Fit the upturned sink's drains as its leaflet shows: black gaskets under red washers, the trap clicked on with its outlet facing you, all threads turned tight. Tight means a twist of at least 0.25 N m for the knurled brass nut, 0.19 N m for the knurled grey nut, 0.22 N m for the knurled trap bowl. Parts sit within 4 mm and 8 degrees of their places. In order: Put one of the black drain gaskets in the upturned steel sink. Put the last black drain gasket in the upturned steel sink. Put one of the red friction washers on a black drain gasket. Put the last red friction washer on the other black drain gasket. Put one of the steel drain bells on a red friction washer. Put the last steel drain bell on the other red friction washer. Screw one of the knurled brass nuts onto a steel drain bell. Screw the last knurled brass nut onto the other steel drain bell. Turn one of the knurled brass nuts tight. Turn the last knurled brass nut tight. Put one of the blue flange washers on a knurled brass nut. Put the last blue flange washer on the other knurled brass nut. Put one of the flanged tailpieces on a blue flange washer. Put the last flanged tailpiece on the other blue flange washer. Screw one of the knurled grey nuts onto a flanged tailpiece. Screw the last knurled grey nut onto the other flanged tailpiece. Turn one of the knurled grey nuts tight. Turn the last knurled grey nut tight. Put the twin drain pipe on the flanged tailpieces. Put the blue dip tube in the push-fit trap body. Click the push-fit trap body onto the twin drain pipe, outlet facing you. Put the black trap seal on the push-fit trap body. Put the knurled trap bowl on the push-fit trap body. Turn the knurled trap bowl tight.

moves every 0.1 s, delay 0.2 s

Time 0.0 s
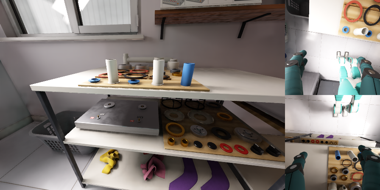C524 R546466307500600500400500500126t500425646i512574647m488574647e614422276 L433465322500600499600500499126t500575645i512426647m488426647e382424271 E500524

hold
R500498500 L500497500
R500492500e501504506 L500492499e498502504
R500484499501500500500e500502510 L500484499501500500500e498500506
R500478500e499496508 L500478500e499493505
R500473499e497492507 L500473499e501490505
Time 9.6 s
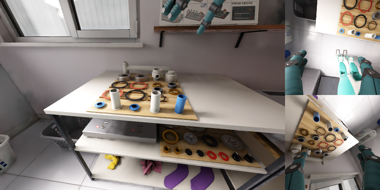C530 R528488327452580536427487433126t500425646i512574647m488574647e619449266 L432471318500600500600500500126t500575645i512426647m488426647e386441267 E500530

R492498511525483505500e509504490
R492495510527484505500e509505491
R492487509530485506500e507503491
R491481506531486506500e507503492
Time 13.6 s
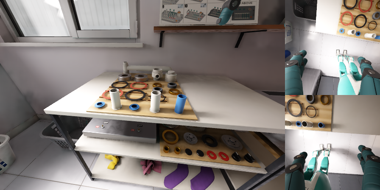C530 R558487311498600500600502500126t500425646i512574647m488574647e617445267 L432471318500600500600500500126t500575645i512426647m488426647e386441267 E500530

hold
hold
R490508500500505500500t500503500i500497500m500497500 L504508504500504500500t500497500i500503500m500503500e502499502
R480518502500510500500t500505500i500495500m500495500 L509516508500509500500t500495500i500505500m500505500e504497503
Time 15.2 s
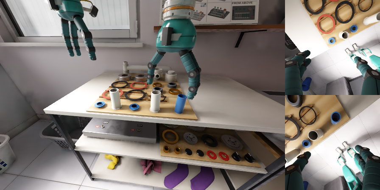C530 R515529316501600499571499430117t500432646i512567647m488567647e584465290 L454511339500600500574500432117t500568646i512434647m488434647e404457284 E500530

R464535504501519500500 L518533517501517500500
R466532504501518500500 L516530516500516500500
R472525503501514500500 L512523512500512500500
R481517502500509500500 L509516508501508500500
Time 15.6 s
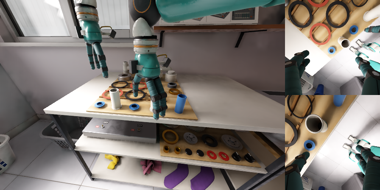C530 R499544318501600499548499412119t500432645i512568647m488568647e568475293 L462526346500600500553500416119t500569645i512433647m488433647e414464289 E500530

R491509501500504501500 L505508504501504500500
hold
hold
R500500500500500500500
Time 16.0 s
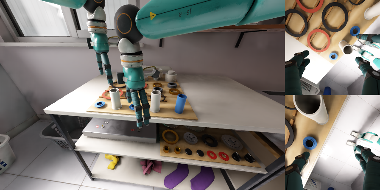C530 R494549318500600499541499409119t500432645i512568647m488568647e563478293 L464530348500600501547501412119t500569645i512433647m488433647e417467290 E500530

hold
B501500500
B507503497
L500500500 B519508493
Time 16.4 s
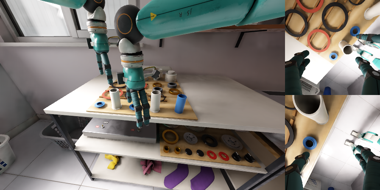C530 R494549318500600499541499409119t500432645i512568647m488568647e563478293 L464530348500600501547501412119t500569645i512433647m488433647e417467290 E500530

B533514488
B544518484
B552521481
B555522480
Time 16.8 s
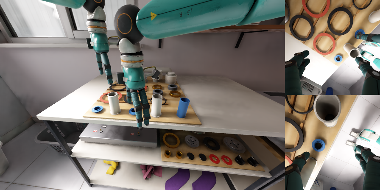C530 R493549318500600500541500409119t500432645i512568647m488568647e563478291 L464530348500600501547501412119t500569645i512433647m488433647e417467287 E500530

B553522480
B547520482
B539516485
B527511490
